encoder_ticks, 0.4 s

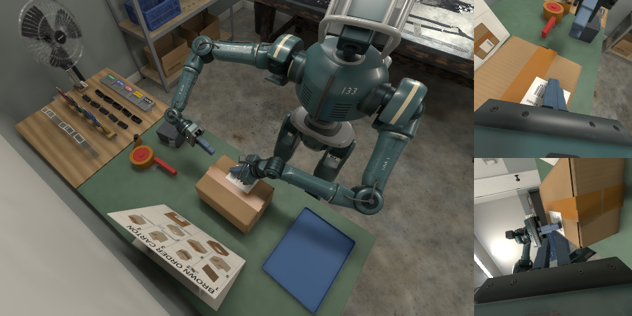R joints 91 72 -117 86 -10 68 -20, 441 -278 1051, 4 94 -34, -1 -34 -94, 13. L joints 61 12 -79 94 -119 45 2, 438 -173 1000, 18 -75 -64, -97 -23 0, 0. Torso joints 481. Base. Camera 775 132 1830, -40 -34 -85, -60 80 -3
3089,2863,715,3025,1938,2817,1816,13,2746,2181,1147,3113,695,2562,2066,0,481,0,0,2048

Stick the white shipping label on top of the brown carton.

3094,2875,722,2991,1931,2864,1820,52,2779,2218,1174,3168,732,2607,2079,13,481,0,0,2048
